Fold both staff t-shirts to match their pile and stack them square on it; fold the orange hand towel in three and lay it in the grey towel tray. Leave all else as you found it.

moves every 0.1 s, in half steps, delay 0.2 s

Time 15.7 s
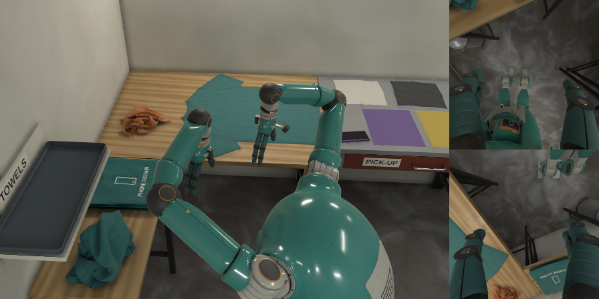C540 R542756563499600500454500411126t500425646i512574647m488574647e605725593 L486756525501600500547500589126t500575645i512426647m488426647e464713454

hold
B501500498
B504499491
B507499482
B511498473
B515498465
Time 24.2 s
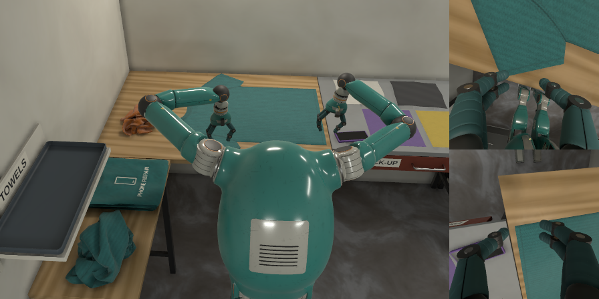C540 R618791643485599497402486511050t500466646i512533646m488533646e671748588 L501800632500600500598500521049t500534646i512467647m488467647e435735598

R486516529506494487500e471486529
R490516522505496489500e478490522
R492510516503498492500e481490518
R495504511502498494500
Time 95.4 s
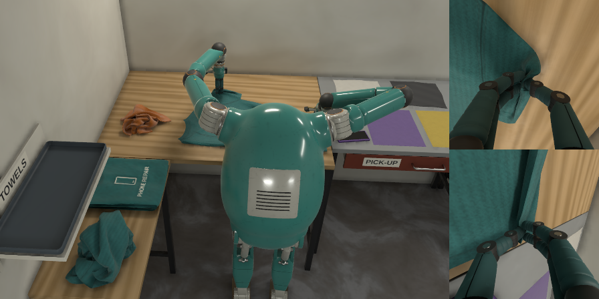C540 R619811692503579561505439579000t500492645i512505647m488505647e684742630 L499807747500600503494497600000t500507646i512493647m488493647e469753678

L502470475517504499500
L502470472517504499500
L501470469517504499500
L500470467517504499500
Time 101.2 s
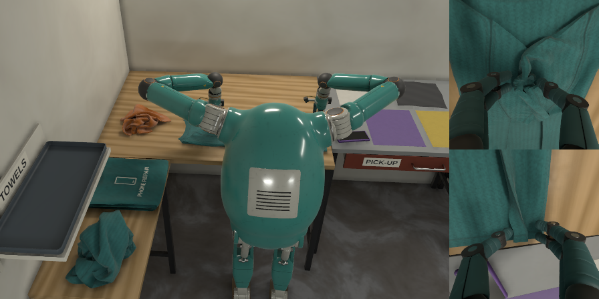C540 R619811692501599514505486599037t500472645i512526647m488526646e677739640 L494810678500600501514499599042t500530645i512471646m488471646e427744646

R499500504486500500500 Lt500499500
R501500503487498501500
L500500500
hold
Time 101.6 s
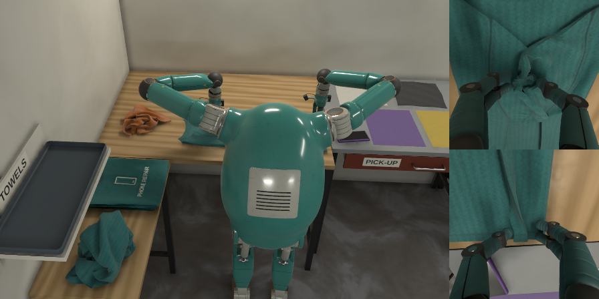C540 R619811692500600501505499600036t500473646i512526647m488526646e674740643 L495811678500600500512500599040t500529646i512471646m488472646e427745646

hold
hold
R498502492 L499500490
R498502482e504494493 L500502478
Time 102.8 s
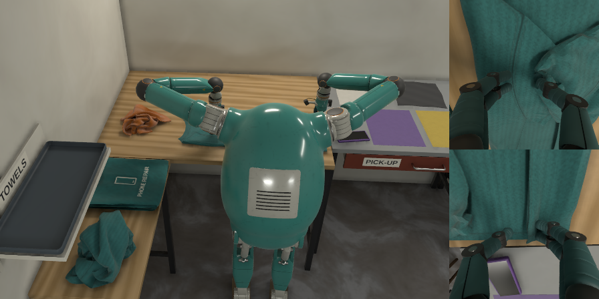C540 R618812678500600500504500600036t500473646i512526647m488526646e678738638 L495811664500600495511505599040t500529646i512471646m488472646e425743642

R498498463 L503496471487496501500
R499496476 L501494484490496501500
R498490484 L502488494
R497482491 L500480500500500500500
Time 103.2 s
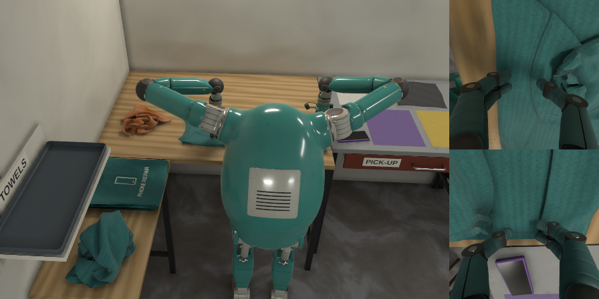C540 R617811671500600500504500600036t500473646i512526647m488526646e680737634 L495810658499599487508513599040t500529646i512471646m488472646e425743642

R496472495 L499472502
R495464497 L501466503503500499500
R494460498 L501464506504500501500
R494460498 L499464504
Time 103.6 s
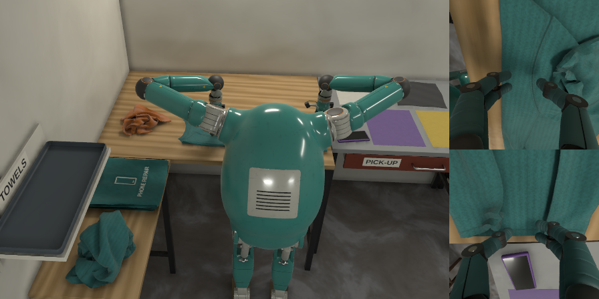C540 R616805670500600500505500600036t500473646i512526647m488526646e681734633 L495803658499599489508511599040t500529646i512471646m488472646e425740641

R493460500 L500464507503500499500
R496464499 L500468507
R497478501e494486501 L501482506
L501494503
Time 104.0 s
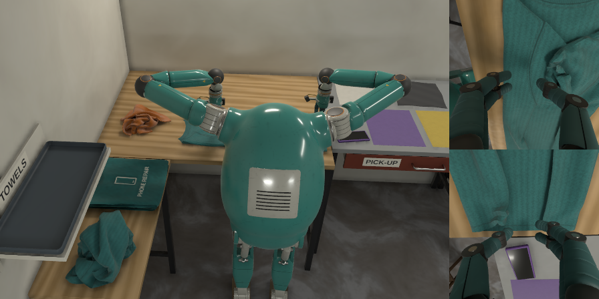C540 R615797670500600500504500600036t500473646i512526647m488526646e680732633 L495796660499600491508509599040t500529646i512471646m488472646e425737640

L500500500
hold
hold
hold
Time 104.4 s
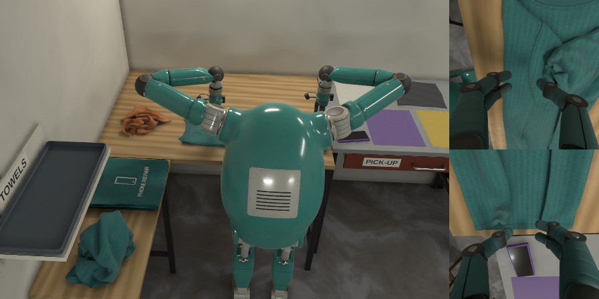C540 R615796670500600500504500600036t500473646i512526647m488526646e680730633 L495796660499600491508509599040t500529646i512471646m488472646e425737640

L501500510503508499500t500496500i500504500m500504500
L503500521503516499500
L504500527501520498500t500499500i500500501m500501500
L504502527501522498500t500494498i500504499m500504499
L504502527503524499500t500499500i500502500m500501500
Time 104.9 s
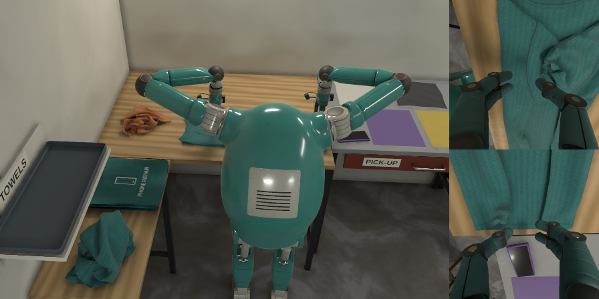C540 R615796670500600500504500600036t500473646i512526647m488526646e680730633 L496796663499600492518508598034t500526645i512474646m488475646e426738642

L503502528503524499500t500495499i500504499m500503499e510502514
L503500531503524499500t500493498i500506499m500506499
L505500532503526499500t500501501i500500501m500499501
L506502530503528499500m500498501
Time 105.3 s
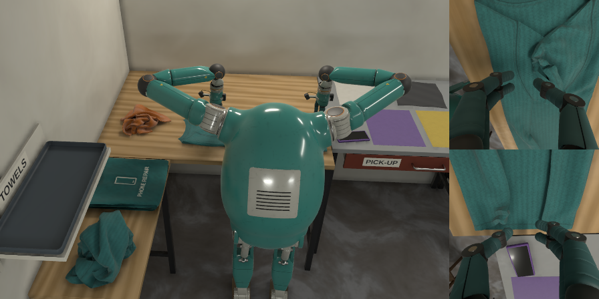C540 R615797670500600500504500600036t500473646i512526647m488526646e680731633 L497796670499600494535506594026t500521644i512478646m488478646e428739645

L505502529504528498500i500497501
L505504532504528498500
L505504532503530499500
L505504532503532499500t500501500
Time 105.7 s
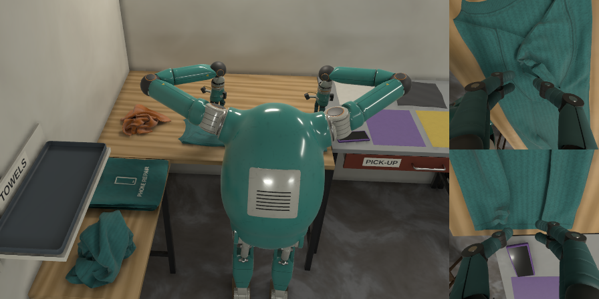C540 R615796670500600500504500600036t500473646i512526647m488526646e680731633 L498797676499600496554504584030t500524646i512476647m488476647e430742649

L504504534504532498500
L504506534504532498500
L504508534506534499500
L506510535503534499500
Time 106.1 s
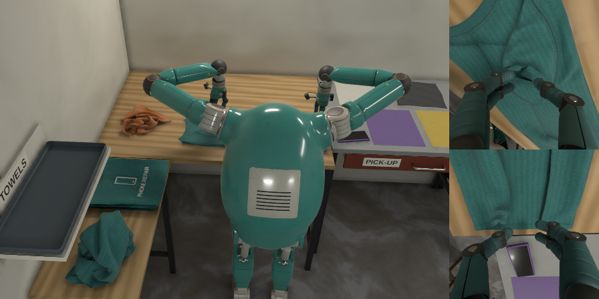C540 R615796670500600500504500600036t500473646i512526647m488526646e680731633 L499798684500600499572501569031t500525646i512476647m488476647e432744652

L506514535502534501500
L505522537500534500500
L506530535500536500500
L506536528500534500500
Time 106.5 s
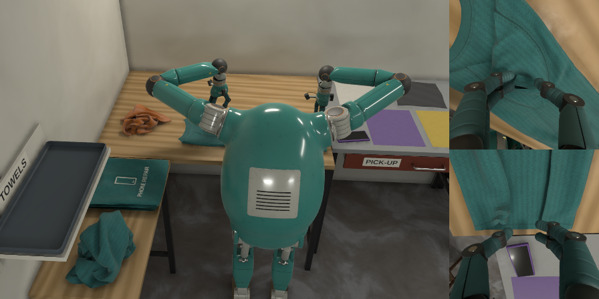C540 R615796670500600500504500600036t500473646i512526647m488526646e680731633 L500801690500600500586500551031t500525646i512476647m488476647e434747655

L505540518502530501500
L504544501502518501500
L504542486500506500500
L505526474498500499500
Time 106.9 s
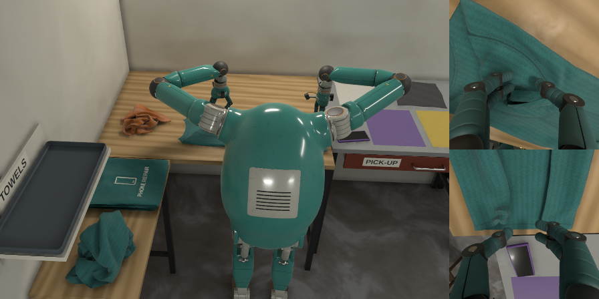C540 R615796670500600500504500600036t500473646i512526647m488526646e680731633 L501810695499600500596500529031t500525646i512476647m488476647e436752657

L506508466496500499500
L505500456493500500500e493490493
L508500448493500500500
L509500446494498501500
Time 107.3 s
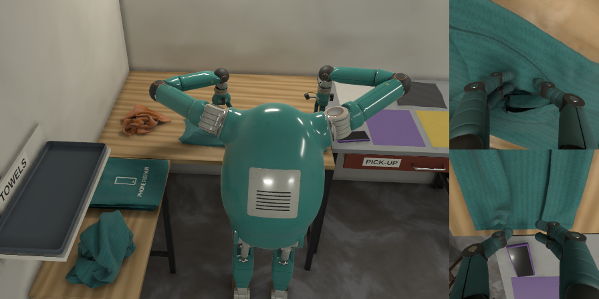C540 R615796670500600500504500600036t500473646i512526647m488526646e680730633 L502813688500600497596501529031t500525646i512476647m488476647e435753656

L509502446493498500500
L509500446491500499500
L507500445490500501500
L507500445489500502500
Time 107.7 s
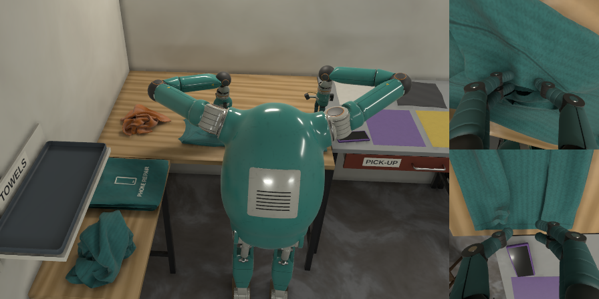C540 R615796670500600500504500600036t500473646i512526647m488526646e680730633 L504813678500600493596502529031t500525646i512476647m488476647e434752655

L509498446487500501500
L508498455488500500500
L507498464488500500500
L504496479493502500500
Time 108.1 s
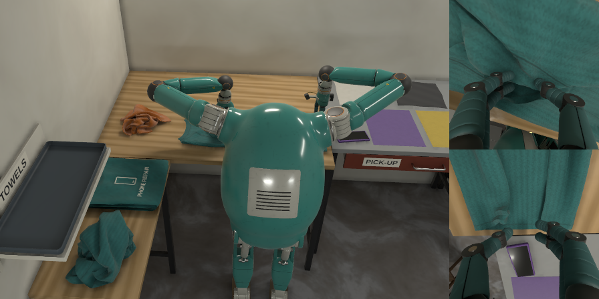C540 R615796670500600500504500600036t500473646i512526647m488526646e680730633 L506813666499599485596505529032t500525646i512476647m488476647e434753655

L501494491496504499500
L499486497500504500500
L497478501503504499500t500500499
L495470504504506498500
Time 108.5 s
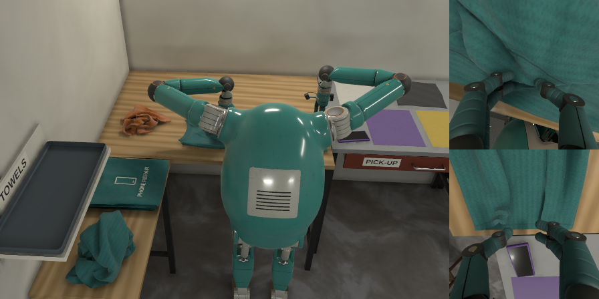C540 R615796670500600500504500600036t500473646i512526647m488526646e680730633 L506811662499598481596506527032t500525646i512476647m488476647e434753655

L494468506504506498500
L494464508506506499500
L493462510t500500501
L494462513503504499500
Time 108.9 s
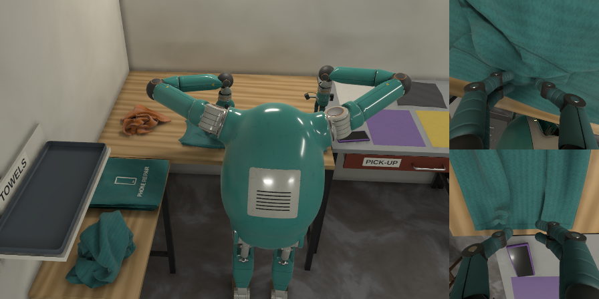C540 R615796670500600500504500600036t500473646i512526647m488526646e680730633 L505805663499599484597505523031t500525645i512476647m488476647e433749654

L493466514503504499500
L496480509
hold
L500500500
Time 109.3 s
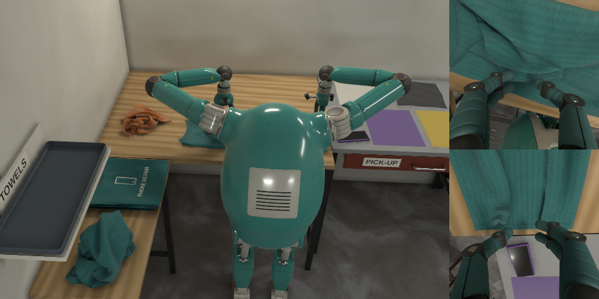C540 R615796670500600500504500600036t500473646i512526647m488526646e680730633 L504798665499599487598504521032t500525646i512476647m488476647e433745653

hold
Lt500504500i500496500m500496500
L497500501502492501500t500510500i500490500m500490500e496490495
L496500502502484501500
L493500503503478499500
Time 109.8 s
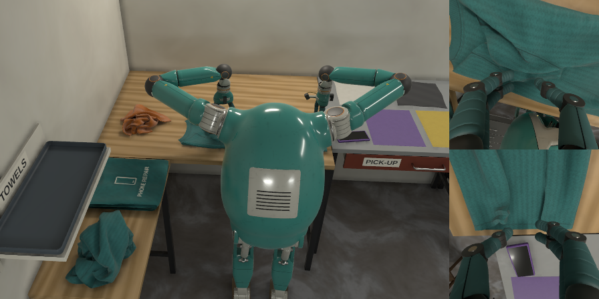C540 R615796670500600500504500600036t500473646i512526647m488526646e680730633 L503798666499599487597504524042t500531646i512471647m488471647e432744653

L494502501504476501500
L492500502503474502500
L492500502503472502500
L492500502504470501500
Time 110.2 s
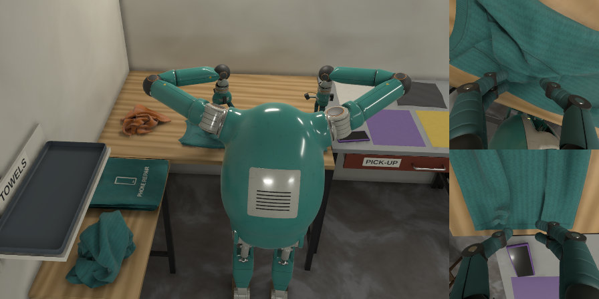C540 R615796670500600500504500600036t500473646i512526647m488526646e680730633 L502798666500599489591504542051t500535646i512466647m488466647e431743650

L492500502504468501500
L489500502505466503500
L489502502505466503500
L489502502504466501500
